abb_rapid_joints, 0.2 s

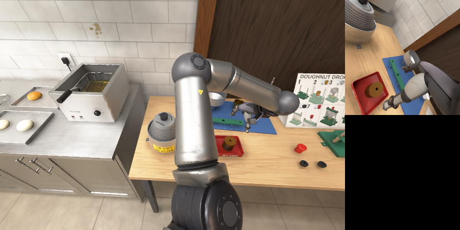R joints 131 42 -108 113 -80 85 60, 44 -565 201, 0 0 -100, 72 -69 0, 81, tips 13 -10 103, 20 88 105, 6 90 106, -8 34 55. Torso joints 832. Base. Head -61 45. Camera 89 -74 648, 35 -62 -71, -87 -49 0
MoveAbsJ [131.2,42.1,-107.7,113.2,-79.7,84.8,60.1], vmax, fine, tool0;
g_MoveTo 80.6;
Set_thumb [12.6,-10.5,103.1];
Set_index [19.7,87.5,104.8];
Set_middle [5.7,89.6,105.6];
Set_ring [-8.2,33.7,55.2];
Set_torso [832.1];
Set_base [0.0,0.0,0.0];
Set_head [-60.7,44.9];

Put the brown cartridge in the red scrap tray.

MoveAbsJ [130.9,36.5,-116.8,117.2,-85.4,92.3,62.4], vmax, fine, tool0;
Set_thumb [12.6,-10.8,103.7];
Set_index [20.3,89.1,104.5];
Set_middle [5.7,89.8,105.6];
Set_ring [-8.2,33.6,55.0];
Set_base [-0.2,0.1,0.0];
